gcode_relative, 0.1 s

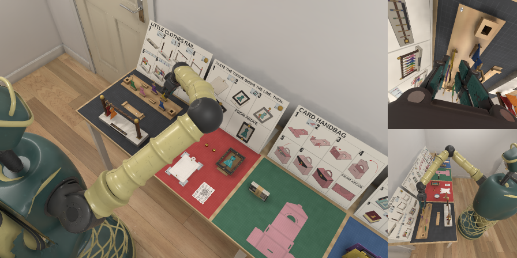R 803 -72 91, 6 41 -91, -99 17 1, 24. Base. Camera -83 -691 1310, 51 26 -82, 50 -86 4

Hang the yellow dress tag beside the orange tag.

G91 G1 X0.4 Y0.1 Z-7.3
